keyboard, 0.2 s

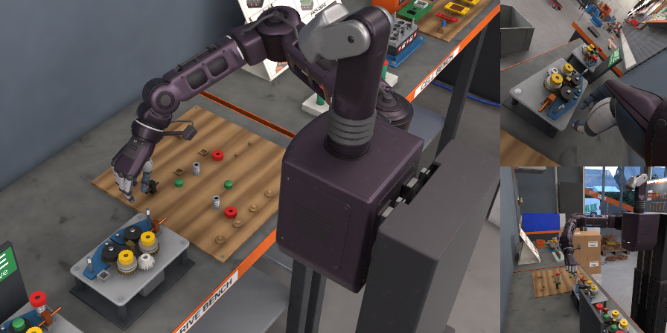R -195 967 997, 0 100 0, -60 -1 -80, 12, tips 12 22 104, 13 57 106, 5 36 62, -8 34 54, -18 33 49. Base. Camera 1990, 2 67 75, 100 -3 0

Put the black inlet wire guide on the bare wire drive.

> d2 f3 w44 middle 0 1 0 little -1 0 1
